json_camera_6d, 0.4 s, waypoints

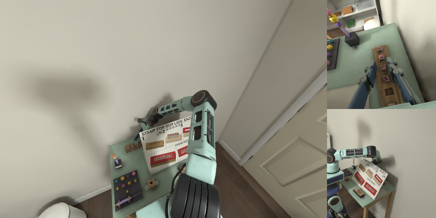R -207 241 841, -61 75 25, -43 -58 70, 30. Camera 786, 0 -77 -63
{"arm": {"position": [-0.207, 0.241, 0.841], "rotation": [-0.670, -0.317, -0.671, -0.427, -0.575, 0.698], "gripper": 0.030}}

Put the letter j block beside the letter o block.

{"arm": {"position": [-0.207, 0.259, 0.856], "rotation": [-0.671, -0.317, -0.671, -0.427, -0.575, 0.698], "gripper": 0.030}}
